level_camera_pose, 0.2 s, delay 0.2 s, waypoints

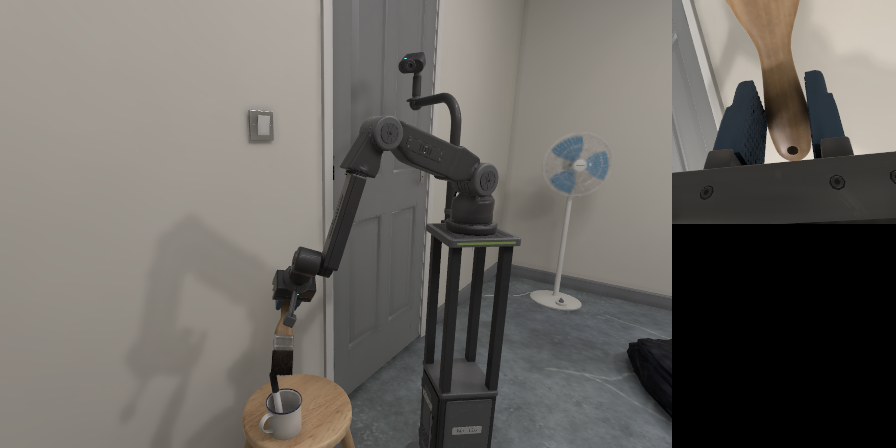R -128 403 861, -33 78 53, -94 -21 -29, 30. Camera 1148, 0 22 97, 100 0 0
R468601465467578553406479471030

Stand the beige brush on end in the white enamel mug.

R470601457455563564413487452000
